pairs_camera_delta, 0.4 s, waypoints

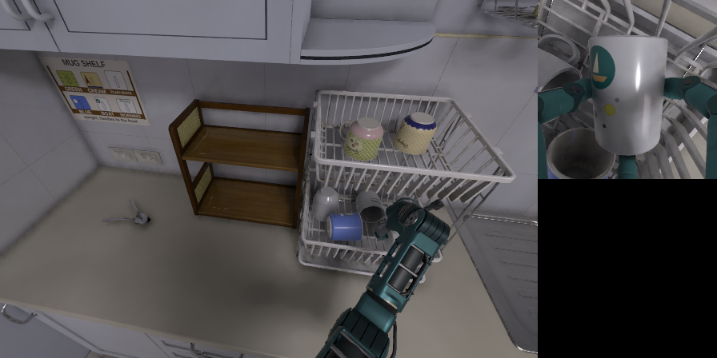R 379 161 741, 16 51 85, -19 86 -48, 65, tips 0 -43 152, 38 22 152, -30 18 151. Base. Head -1 41. Camera 725, 0 -75 -66

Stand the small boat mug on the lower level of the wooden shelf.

position x=-58 y=-24 z=-64 rotation rx=+16.0 ry=+13.1 rz=-15.1 grip=-15 thumb thumb_x=+0 thumb_y=+30 thumb_z=-10 index index_x=-38 index_y=-22 index_z=-17 middle middle_x=+32 middle_y=-19 middle_z=-17
